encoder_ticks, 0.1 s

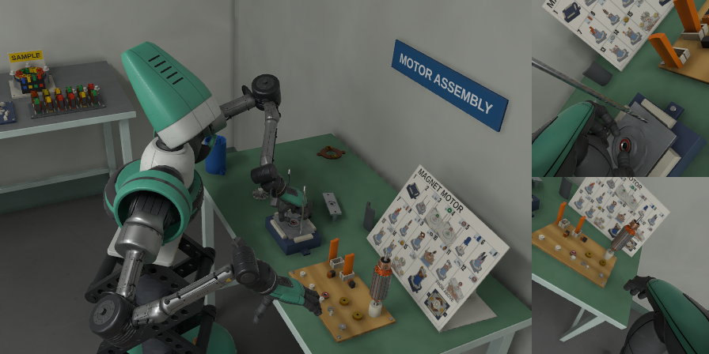R joints -10 67 46 117 89 -86 -12, 409 -410 177, 1 1 -100, 90 44 1, 96, tips 16 -23 118, 21 116 118, 4 117 119, -12 117 116, -28 113 96. L joints 121 35 -118 132 -119 87 -69, 412 102 61, -4 13 -99, -97 -25 0, 13, tips 18 -28 107, 17 -66 108, 7 -45 63, -10 -43 56, -22 -42 51. Torso joints 229. Base. Camera 414 -1354 1161, -6 84 -54, 100 9 3
1934,2807,2574,3383,3061,1071,1912,96,16,-23,118,21,116,118,4,117,119,-12,117,116,-28,113,96,3422,2451,708,3549,698,3035,1258,13,18,-28,107,17,-66,108,7,-45,63,-10,-43,56,-22,-42,51,229,0,0,2048

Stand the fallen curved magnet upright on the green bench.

1954,2834,2582,3371,3083,1053,1926,96,15,-23,118,21,116,118,4,117,119,-12,117,115,-29,114,96,3447,2479,729,3526,719,3008,1187,13,18,-28,107,17,-66,108,7,-45,69,-10,-40,60,-22,-41,54,229,0,0,2048
